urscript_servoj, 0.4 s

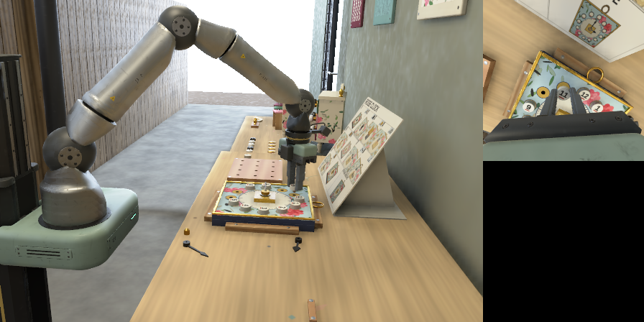R joints -26 37 -6 89 4 54 -17, 570 213 62, 0 0 -100, 59 -81 0, 25. Torso joints 474. Base. Camera 519 -937 453, -8 96 -28, 100 9 3
servoj([-0.4485, 0.6440, -0.0960, 1.5570, 0.0736, 0.9441, -0.2988])
rq_move(197)
set_torso([0.474])
set_base([0.000, 0.000, 0.0000])

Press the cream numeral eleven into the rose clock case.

servoj([-0.4493, 0.6537, -0.0944, 1.5588, 0.0724, 0.9334, -0.2993])
rq_move(255)
set_base([0.000, 0.000, -0.0001])
